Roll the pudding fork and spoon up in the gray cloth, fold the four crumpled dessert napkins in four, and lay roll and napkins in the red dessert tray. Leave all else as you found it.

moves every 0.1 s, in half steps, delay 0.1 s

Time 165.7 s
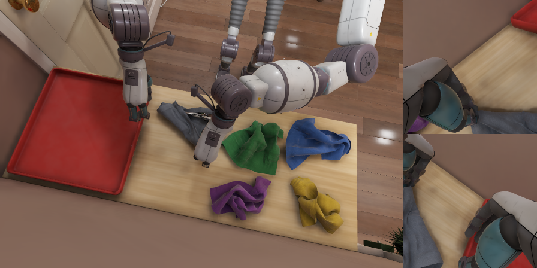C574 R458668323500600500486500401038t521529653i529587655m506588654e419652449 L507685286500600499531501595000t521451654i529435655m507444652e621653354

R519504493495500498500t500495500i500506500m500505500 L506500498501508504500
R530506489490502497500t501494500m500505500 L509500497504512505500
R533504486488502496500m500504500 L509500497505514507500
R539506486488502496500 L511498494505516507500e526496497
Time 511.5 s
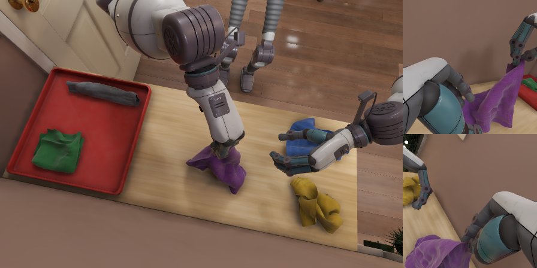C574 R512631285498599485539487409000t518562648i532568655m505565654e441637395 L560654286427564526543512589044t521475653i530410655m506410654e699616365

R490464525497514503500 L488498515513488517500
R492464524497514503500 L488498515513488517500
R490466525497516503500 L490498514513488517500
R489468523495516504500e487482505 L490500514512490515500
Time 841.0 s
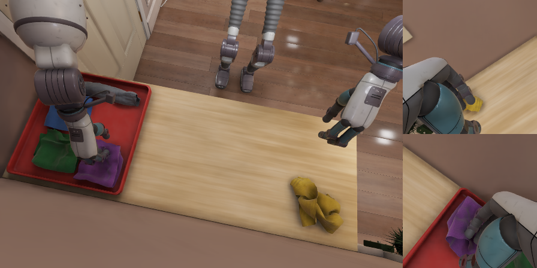C574 R425678293503598518486518403031t521532653i530584654m506584655e416583417 L590645298491599492528510595032t521468653i530416654m506416655e706566373

R521522499e504500494
R521522499e505498492
R519520499e504506492
R518518498e501514497
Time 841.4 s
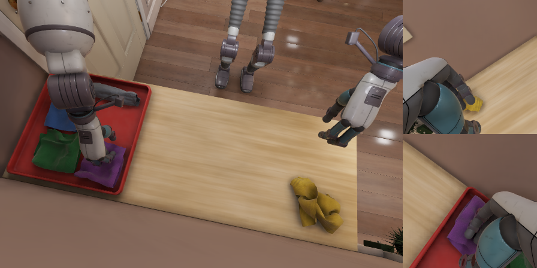C574 R429683292503598518486518403031t521532653i530584654m506584655e417584415 L590645298491599492528510595032t521468653i530416654m506416655e706566373

R515514499e499518498
R510510498e499516498
hold
hold
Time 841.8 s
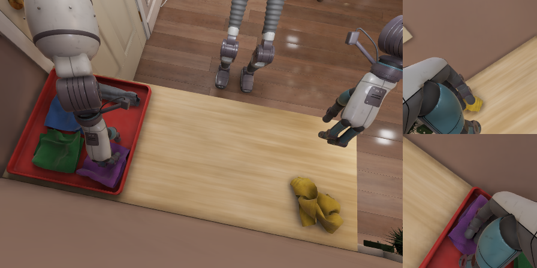C574 R431685292503598518486518403031t521532653i530583654m506584655e417587414 L590645298491599492528510595032t521468653i530416654m506416655e706566373

Ri500501501
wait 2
R501486502498500501500i500502501
R503468501497500499500
R503450501495500498500i500501500
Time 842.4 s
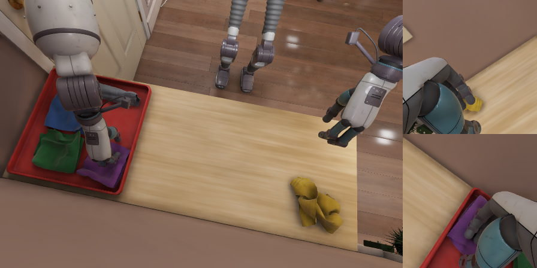C574 R432684292503599517486517402032t521532653i530584655m506584655e417587415 L590645298491599492528510595032t521468653i530416654m506416655e706566373

R503446503495500498500
R503446503495500498500i500499499
R505454502497500497500e494482513
R505464502498500494500
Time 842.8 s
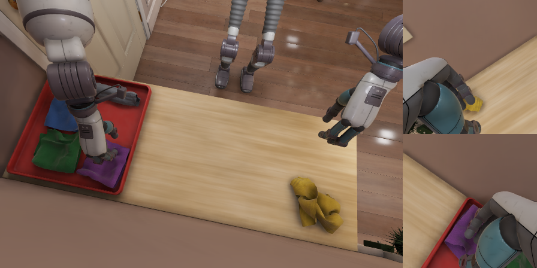C574 R432673293504599513486514402031t521532653i530584655m506584655e414584419 L590645299491599492528510595032t521468653i530416654m506416655e706566373

R511470502499500492500
R515476505500500487500
R520476503498498484500
R523478504499498481500
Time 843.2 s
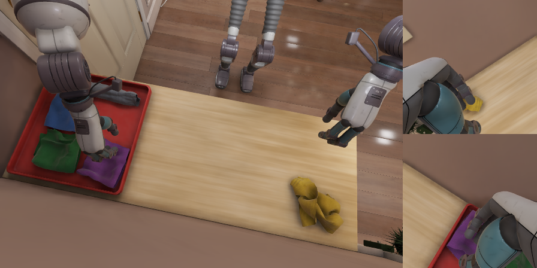C574 R435667293511599512487514402031t521532653i530584654m506584655e413583422 L590645298491599492528510595032t521468653i530416654m506416655e706566373

R527480505498498477500
R532480505497498474500
R536482506498498471500
R539482507497498469500
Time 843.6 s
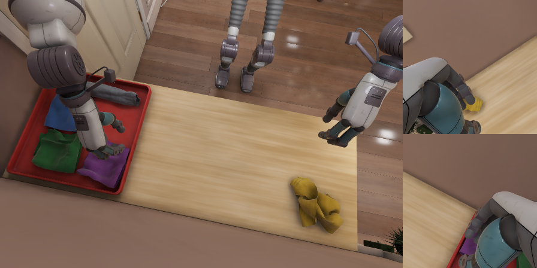C574 R442663294526596511491514401031t521532653i530584654m506584655e412585425 L590645298491599492528510595032t521468653i530416654m506416655e706566373

R541484506496498467500e493518511
R543486508498498465500e494518513
R545486507497498463500
R548486508497496463500
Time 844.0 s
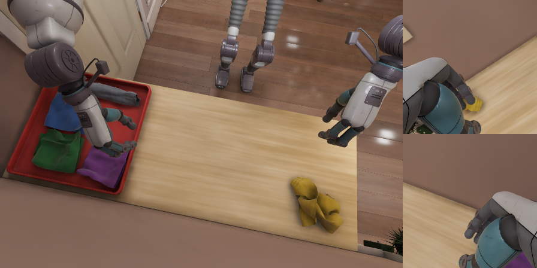C574 R451659295547588510496513401031t521532653i530584654m506584655e411588427 L590645298491599492528510595032t521468653i530416654m506416655e706566373

R548490510496496461500
R550490507496498461500
R548492508496498461500
R550492507496498461500
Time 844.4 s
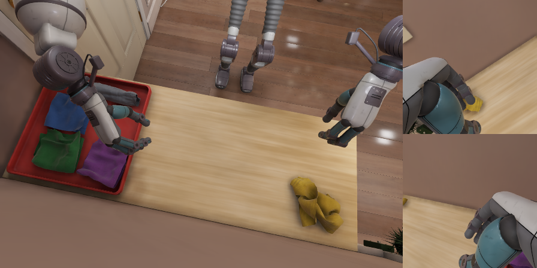C574 R462656297568573509501511401031t521532653i530584654m506584655e409595429 L590645298491599492528510595032t521468653i530416654m506416655e706566373

R550494507496496461500
R549494506497496463500
R549496506495498463500
R547496506496498465500e505562507
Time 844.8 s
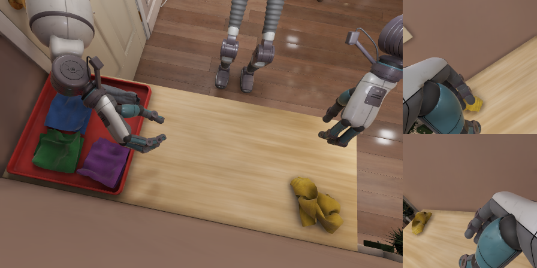C574 R473653298584554509506507400031t521532653i530584654m506584655e410603430 L590645298491599492528510595032t521468653i530416654m506416655e706566373

R543498508497498467500e507566506
R538498505497498469500e510564503
R536496504498498471500e511560502
R534498505497498475500e511560502
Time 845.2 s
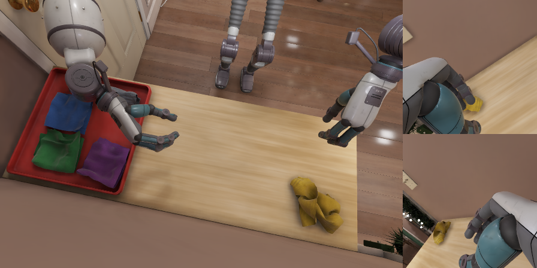C574 R481652299593535509509503400031t521532653i530584654m506584655e411615431 L590645298491599492528510595032t521468653i530416654m506416655e706566373

R531498504498498477500e512556504
R527498503498498482500e511546502
R520496501499498485500e510534503
R511500502499500492500
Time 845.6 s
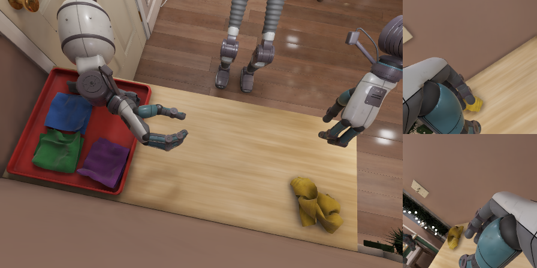C574 R487650300597522510510500401031t521532653i530584654m506584655e413625432 L590645298491599492528510595032t521468653i530416654m506416655e706566373

hold
hold
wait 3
R503500501
hold
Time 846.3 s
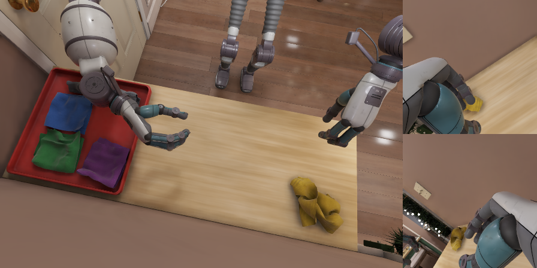C574 R488651300598520510510500401031t521532653i530584654m506584655e414628432 L590645298491599492528510595032t521468653i530416654m506416655e706566373

hold
hold
L501502496497506499500t500496500i500503500m500504500
L500506489497512497500t500495500i500505500m500506500
L503508486495516498500t500495500
